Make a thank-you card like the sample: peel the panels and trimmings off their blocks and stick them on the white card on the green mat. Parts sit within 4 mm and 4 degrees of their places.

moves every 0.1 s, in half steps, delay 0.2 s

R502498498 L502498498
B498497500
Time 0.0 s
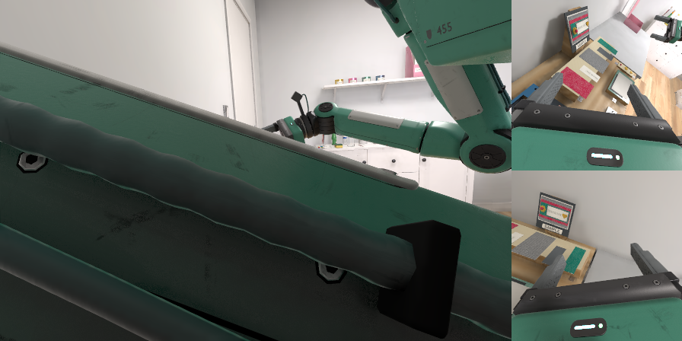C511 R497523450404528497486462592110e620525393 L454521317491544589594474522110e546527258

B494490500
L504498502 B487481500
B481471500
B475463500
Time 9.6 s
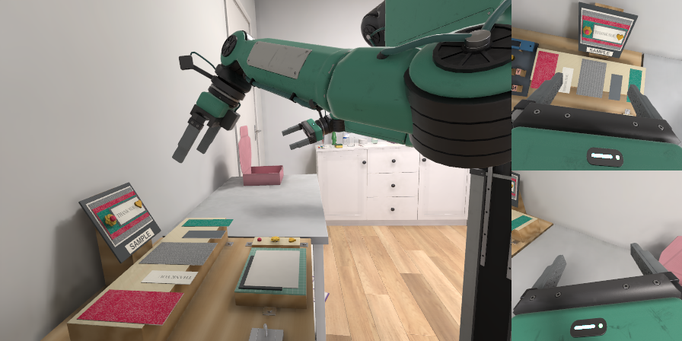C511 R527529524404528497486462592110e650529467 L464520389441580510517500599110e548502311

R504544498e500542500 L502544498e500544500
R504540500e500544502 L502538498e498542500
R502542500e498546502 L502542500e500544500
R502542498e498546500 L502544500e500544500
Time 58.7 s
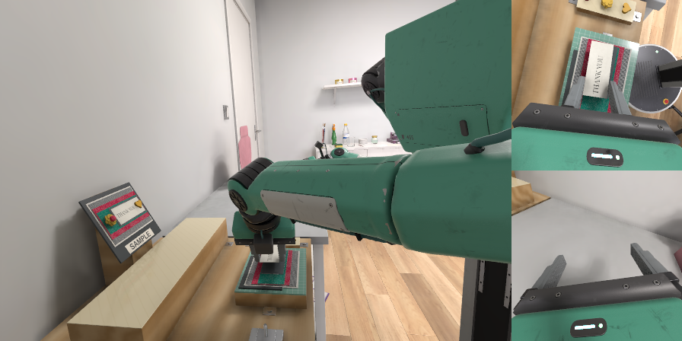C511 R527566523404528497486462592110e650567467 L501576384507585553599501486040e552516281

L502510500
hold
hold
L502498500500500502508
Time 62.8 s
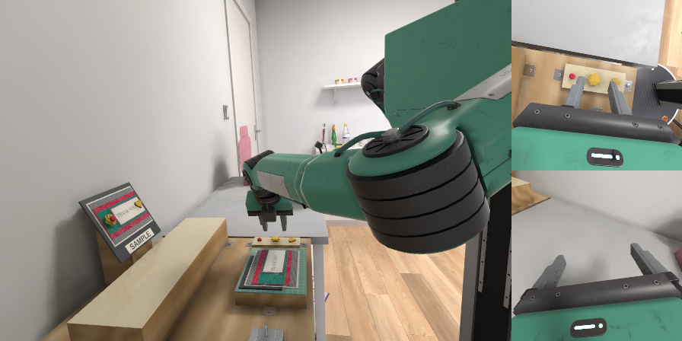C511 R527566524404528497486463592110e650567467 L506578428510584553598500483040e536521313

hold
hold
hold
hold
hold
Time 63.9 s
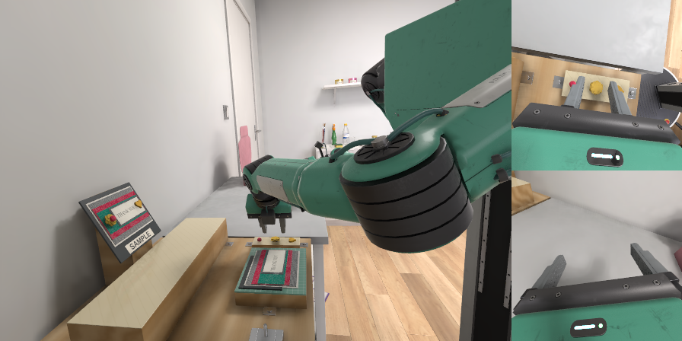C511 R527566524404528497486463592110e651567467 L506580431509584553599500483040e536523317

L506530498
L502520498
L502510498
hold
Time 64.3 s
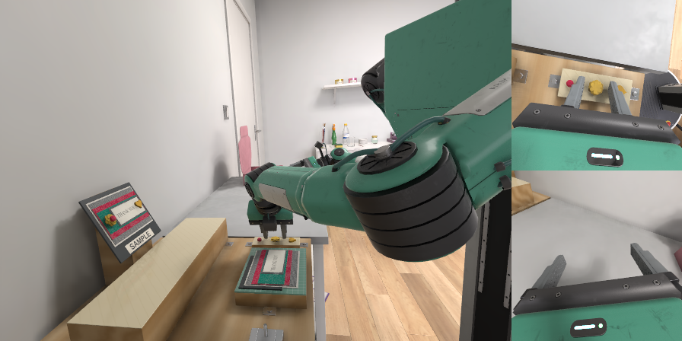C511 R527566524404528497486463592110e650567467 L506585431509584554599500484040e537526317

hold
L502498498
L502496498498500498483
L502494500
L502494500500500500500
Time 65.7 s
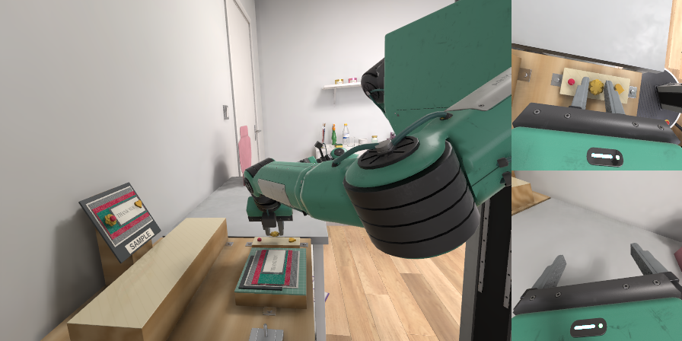C511 R527566524404528497486463592110e650567467 L506580430509584554599500484026e536524316

L492482404e524480421
L491496387
L491498385
L491500389
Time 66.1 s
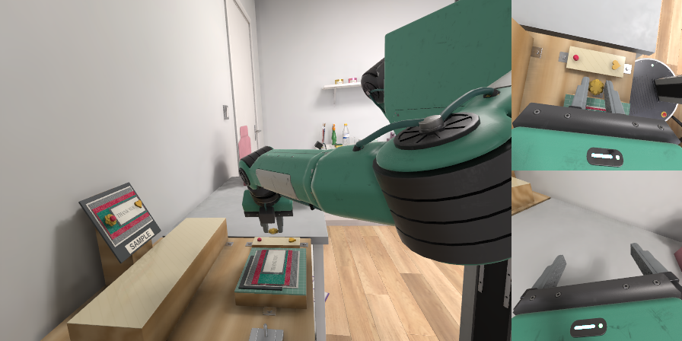C511 R527566523404528497486462592110e650567467 L504573410509584554599500484026e541518298

L491500389
L491500393
L492502402
L493514428
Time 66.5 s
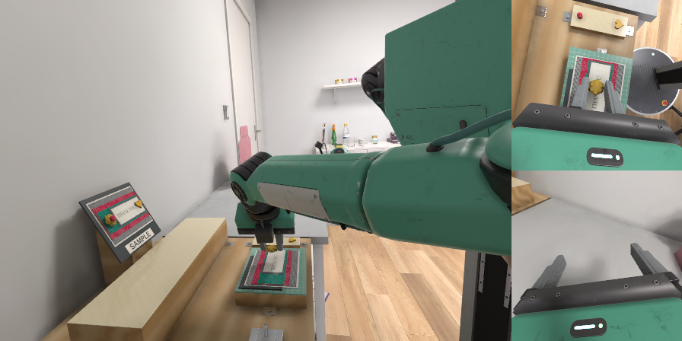C511 R527566523404528497486462592110e650567467 L502573389509584554599500484026e548517286

L496524454
L499526478
L500522492
hold
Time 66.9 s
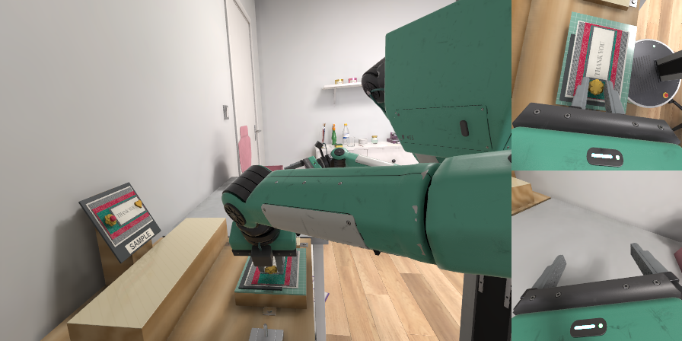C511 R528566523404528497486462592110e650567467 L501577375509584554599500484026e555517277

hold
L502498500
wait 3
L502498502
hold
L502498502
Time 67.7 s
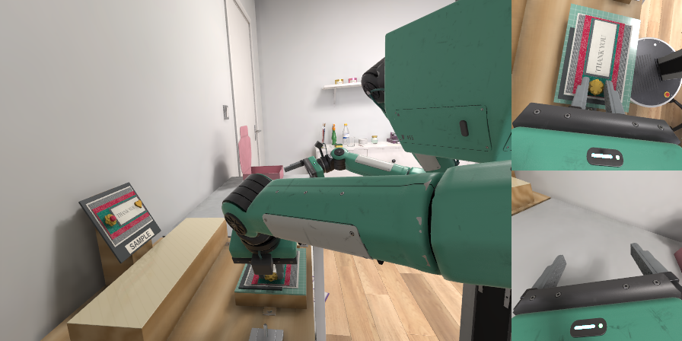C511 R527566523404528497486462592110e650567467 L501579375509584554599500484026e556518277

hold
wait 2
L502498500500502500509
hold
L500498500500500500500
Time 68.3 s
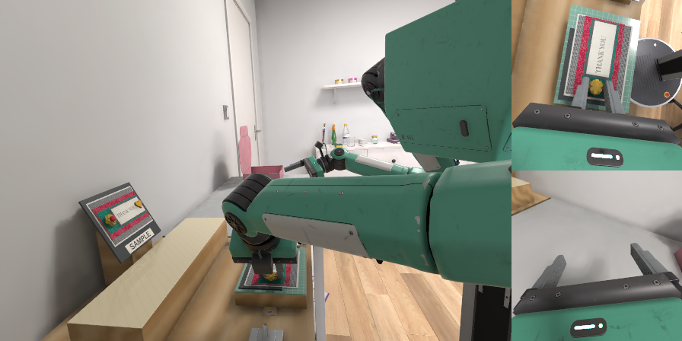C511 R527566523404528497486462592110e650567467 L501579375509584554599500484026e556518277

hold
hold
hold
L502482504
L501466512500500500497
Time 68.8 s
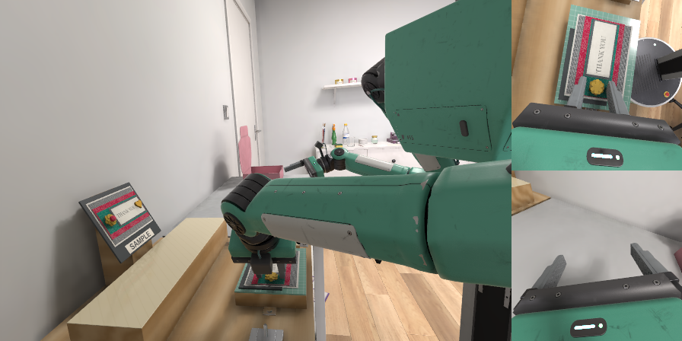C511 R527566523404528497486462592110e650567467 L501579375509584554599500483035e556518277

L498466542
L495478574e458494544
L492488598e449500564
L491494608500500500495e449506576
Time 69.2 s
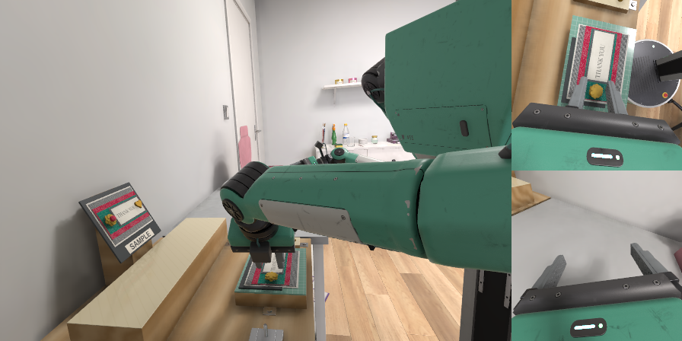C511 R528566523404528497486462592110e650567467 L500574379509584554599500483032e554516279

L491496610e450508584
L493498610e456508584
L493500610502500502500e460508588
L491506606502500502497
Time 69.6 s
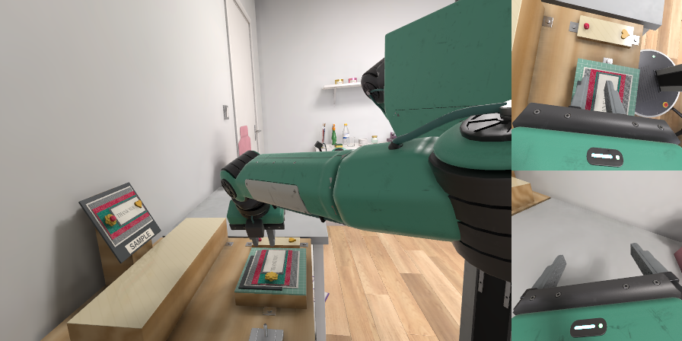C511 R527566523404528497486462592110e650567467 L498573401510584554599499483027e543517294

L492518596
L494530582
L497530560
L498520538
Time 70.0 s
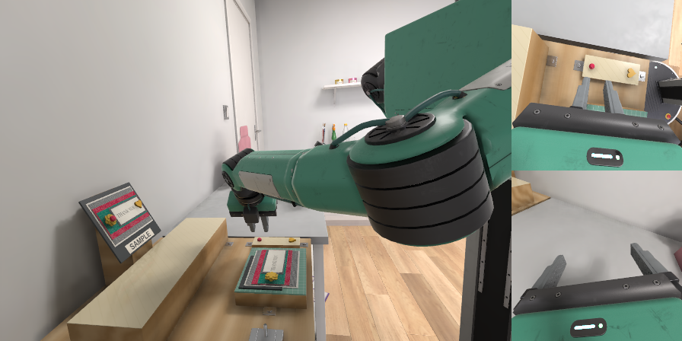C511 R527566524404528497486463592110e650567467 L495576426510583554598500483024e534520317

L501510518
hold
hold
hold
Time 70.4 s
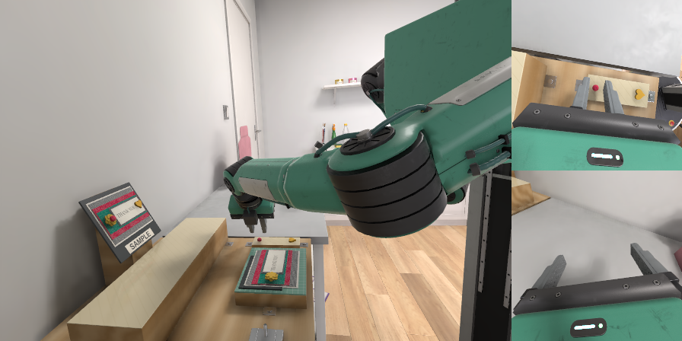C511 R527566524404528497486463592110e651567467 L495580433510583554598500483024e534522323

hold
hold
L500496496
hold
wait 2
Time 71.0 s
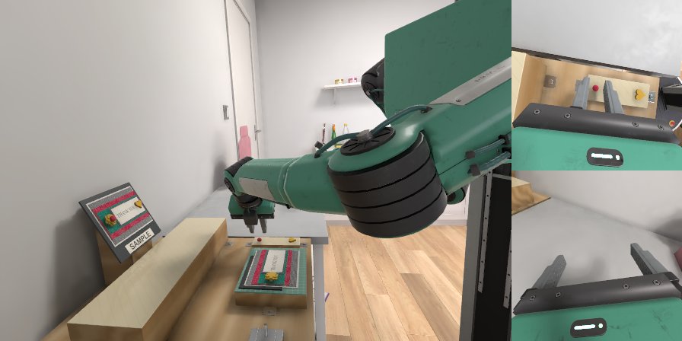C511 R527566524404528497486463592110e651567467 L495580433509583554599500483024e534522323

L504512498502498500500
L506524498
L504526498
L502518500
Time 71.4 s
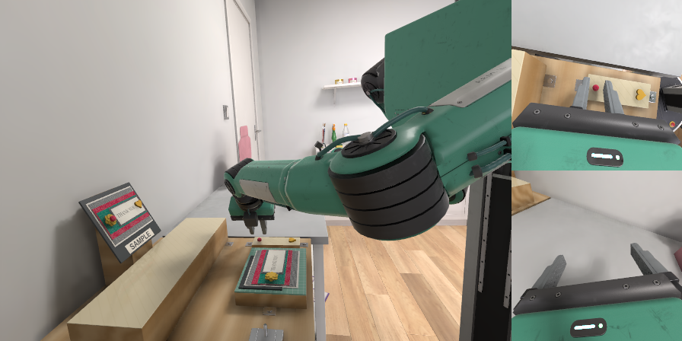C511 R527566524404528497486463592110e650567467 L495582433509583555599500484024e534523322

L502510500
hold
hold
L502498498500500500486
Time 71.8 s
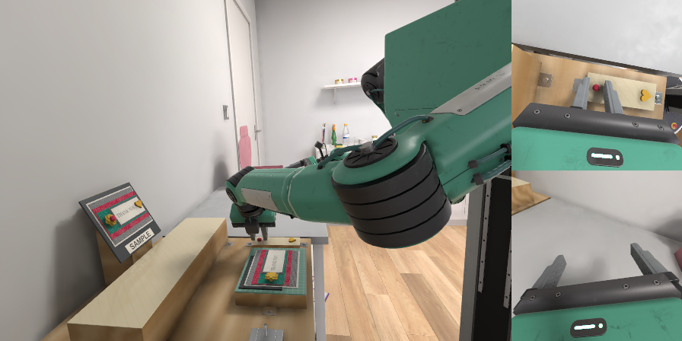C511 R527566524404528497486463592110e650567467 L495586433509583555599500484024e535525323

hold
hold
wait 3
L502482496
L502464494
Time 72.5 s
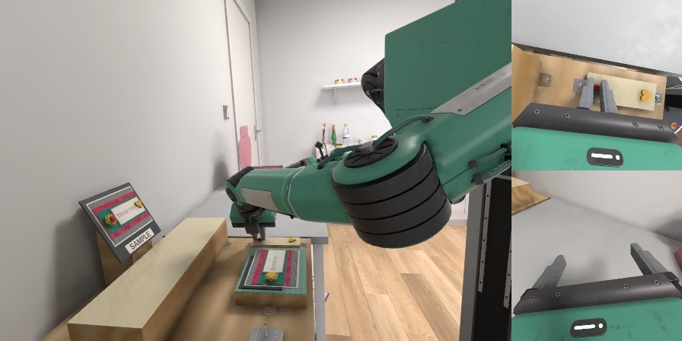C511 R527566524404528497486463592110e650567467 L495586433509583555599500484011e535525323

L503444488
L505438480
L506446454
L509466424
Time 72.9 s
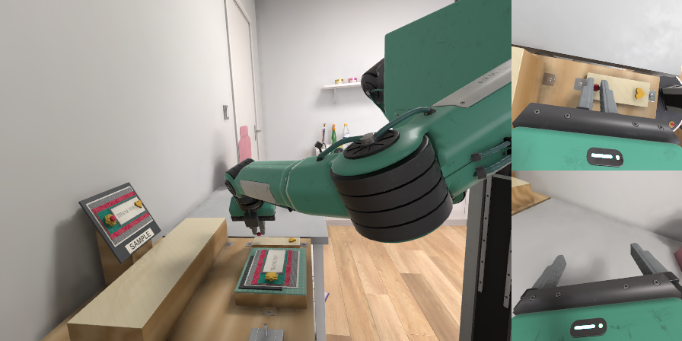C511 R527566524404528497486463592110e650567467 L495579432509583555599500484011e534522321

L510482404
L511494396
L513498396
L513500396
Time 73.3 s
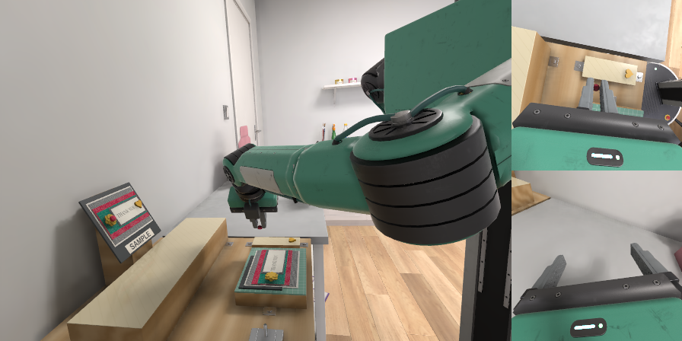C511 R527566524404528497486463592110e650567467 L496571418509583555599501484011e537518307

L513500394
L511500394
L510500402
L510504412
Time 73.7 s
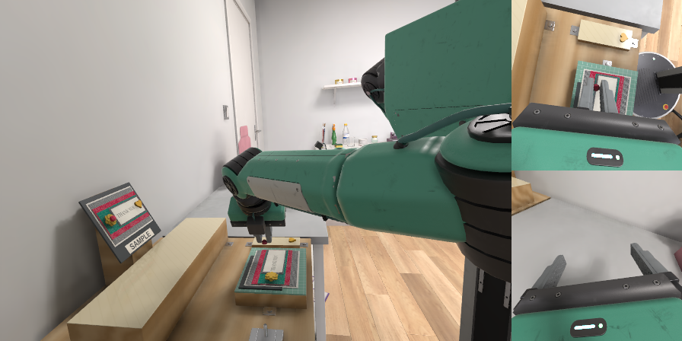C511 R527566524404528497486463592110e651567467 L499571396509583555599501484011e546517289

L507514438
L506524464
L503526484
L500520494
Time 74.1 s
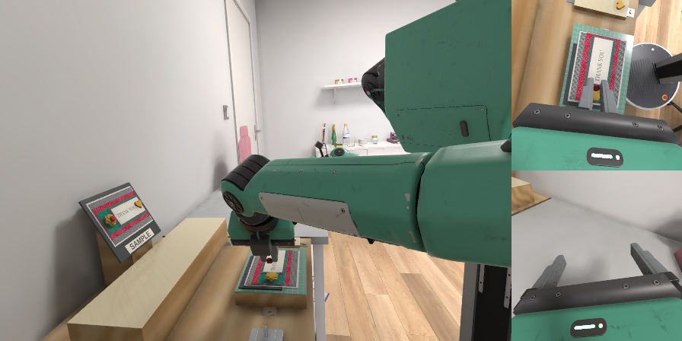C511 R528566523404528497486462592110e651567467 L501573377509583555599500484011e556517276

L502510498
hold
hold
hold
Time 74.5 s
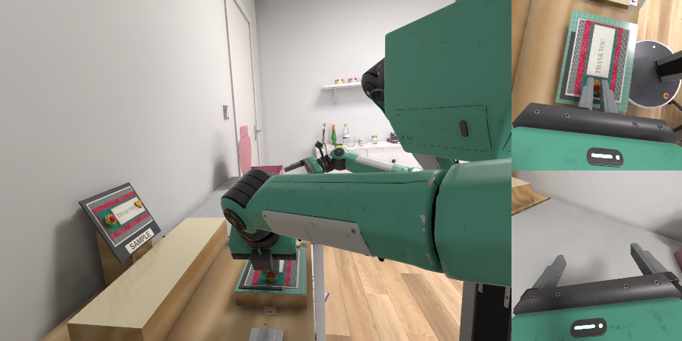C511 R527566523404528497486462592110e650567467 L501577375509583555599500484011e557518276

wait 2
L500500502
hold
L502498502
hold
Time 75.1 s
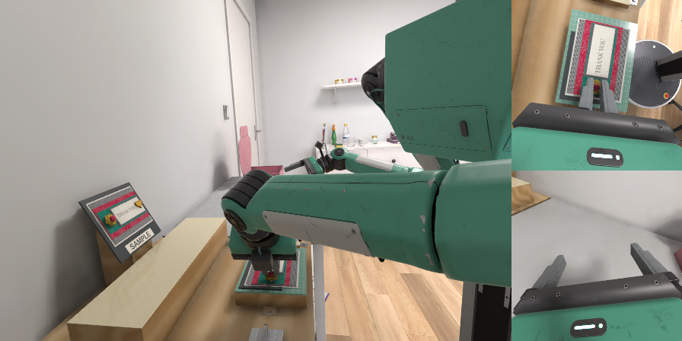C511 R528566523404528497486462592110e650567467 L501577375509583555599500484011e557518276

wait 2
L502498500500502500509
hold
L502498500500500500500
hold
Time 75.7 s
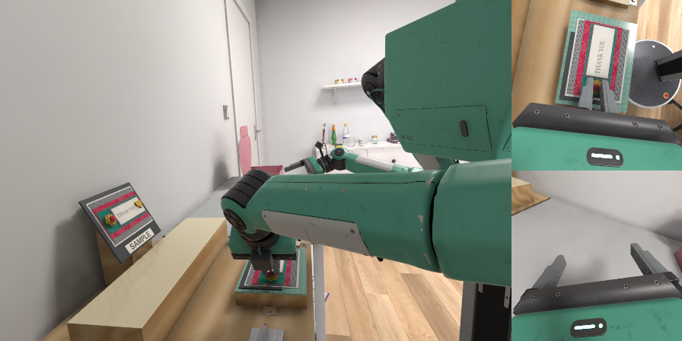C511 R528566523404528497486462592110e650567467 L501577375509583555599500483020e556518277

L502492502
L502482504e494486500
L502478504500500500480
hold
hold
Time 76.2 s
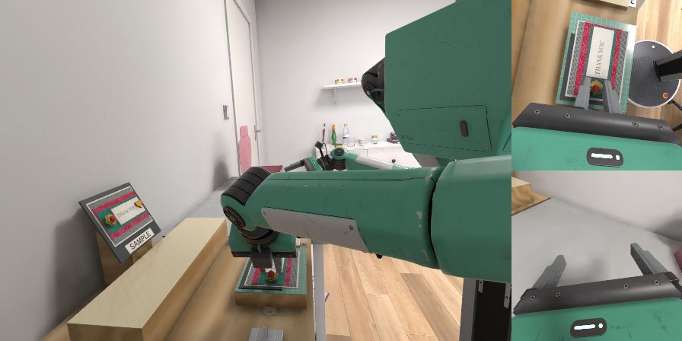C511 R527566523404528497486462592110e650567467 L501576376509583555599500483020e556517276

hold
L502500500
L502506500
L502508500
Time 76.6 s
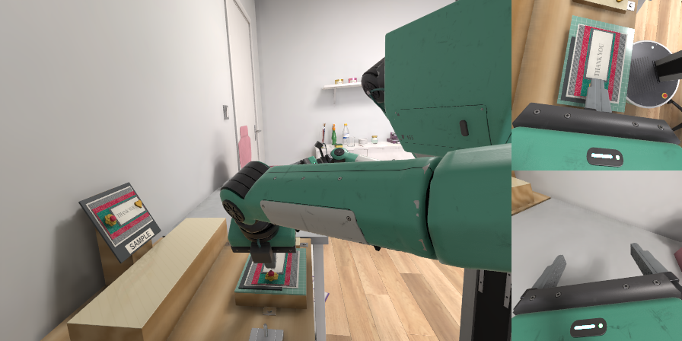C511 R527566523404528497486462592110e650567467 L501574376509583555599500483000e555516276

hold
hold
hold
L502500500
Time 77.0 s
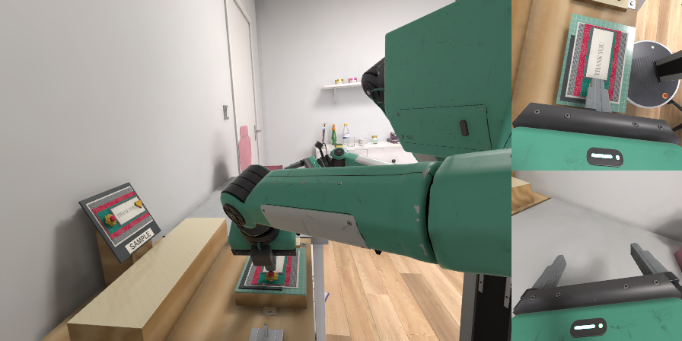C511 R527566523404528497486462592110e650567467 L501576376509583555599500483000e556516277

L502502500
L502504500
L502506500
hold
L502504500
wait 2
L502486502
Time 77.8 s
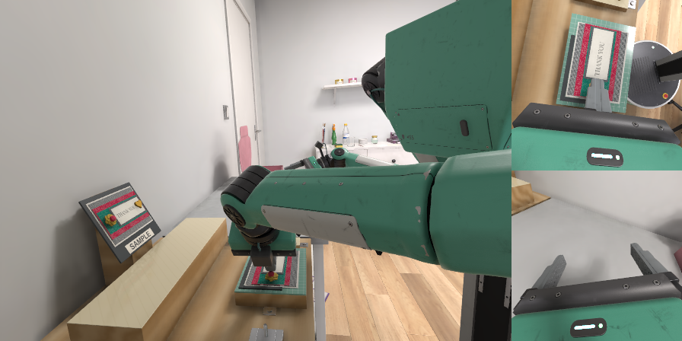C511 R528566523404528497486462592110e650567467 L501576376509583555599500483000e556517277

L506472510498500500510
L514468541498500500509
L525478571498500502515
L532488594
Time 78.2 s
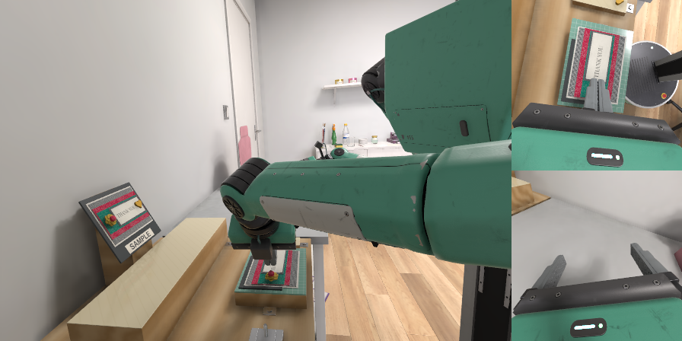C511 R527566523404528497486462592110e650567467 L501572378509583555599500483010e555515277

L534492600498500500514
L535496604
L535498604500500502507
L535504604500500502500
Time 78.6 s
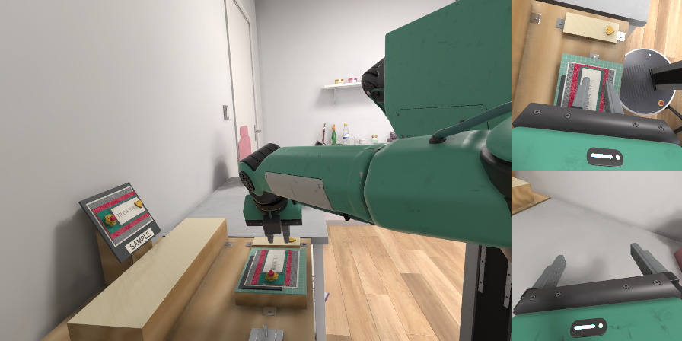C511 R528566523404528497486462592110e650567467 L507570397509584553599500483024e548516285

L534512600498500500500
L530530587498500500500
L525542571
L520540549
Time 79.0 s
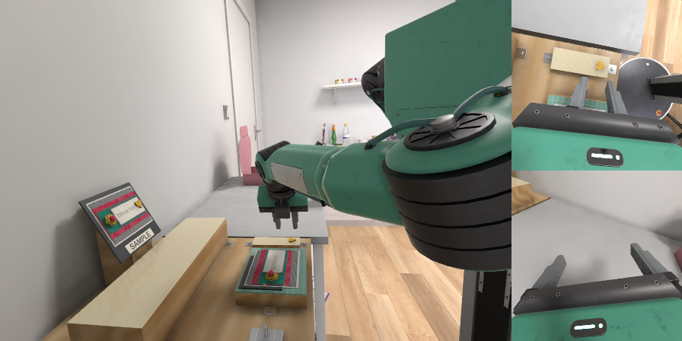C511 R527566523404528497486462592110e650567467 L514572419509585552599500483031e540519301

L513528531e495512530
L507512514
hold
hold
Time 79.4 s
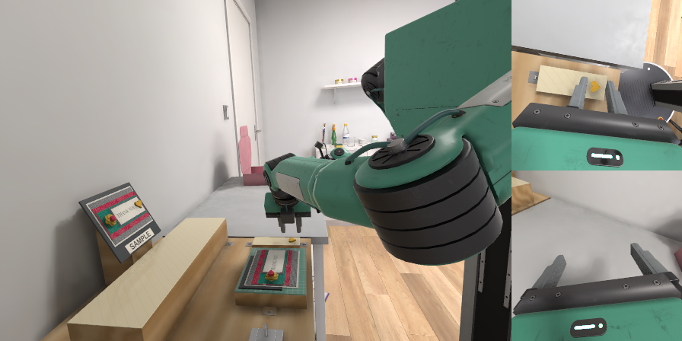C511 R527566524404528497486463592110e650567467 L517580429509585552599500483031e538524311

L502498498
hold
L502500498
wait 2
L502498498
hold
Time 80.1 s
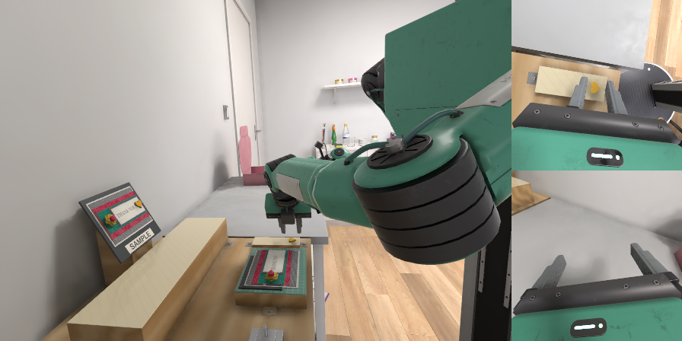C511 R527566524404528497486462592110e650567467 L517580429509585552599500483031e538524312

hold
L504512498
L504526498
L504528498
L502520498500500502500
L502510500
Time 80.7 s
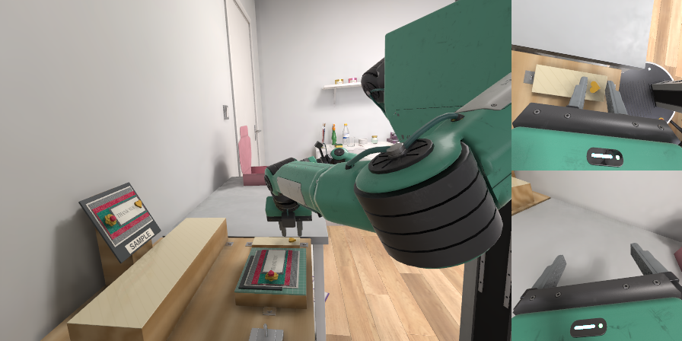C511 R527566524404528497486463592110e650567467 L518583429509585552599500483031e538525312

hold
L504502500
hold
hold
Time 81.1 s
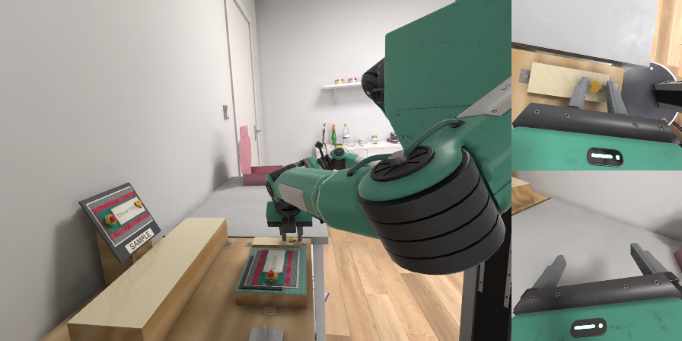C511 R527566523404528497486462592110e650567467 L518586429508585552599501483031e539526312

L502498500
L502496500500500500486
hold
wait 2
L502498498
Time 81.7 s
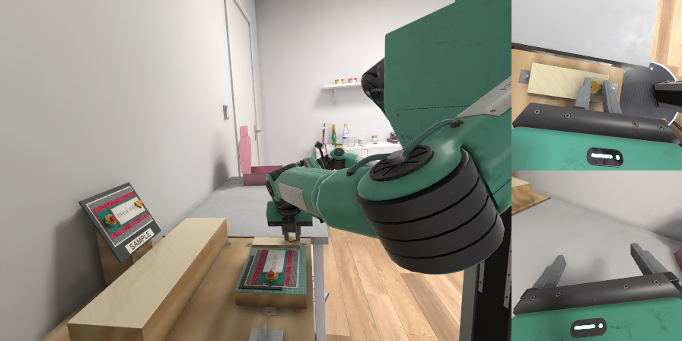C511 R527566524404528497486463592110e650567467 L518586429508585552599501483019e539526312

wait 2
L502482498
L502462496
L500444494
L495436486
L484446459
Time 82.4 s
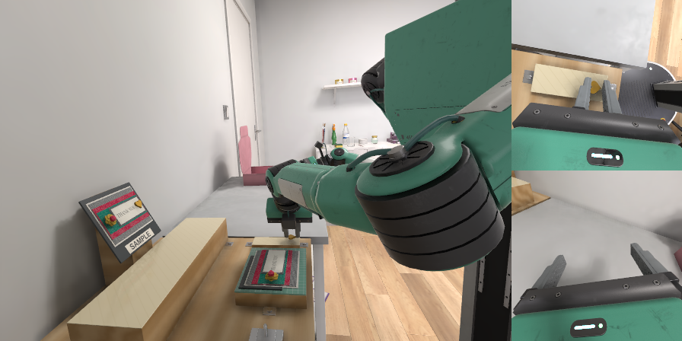C511 R527566524404528497486462592110e650567467 L518582429508585552599501483019e538525312

L471464433
L464482412500500498500
L460494406
L462506414
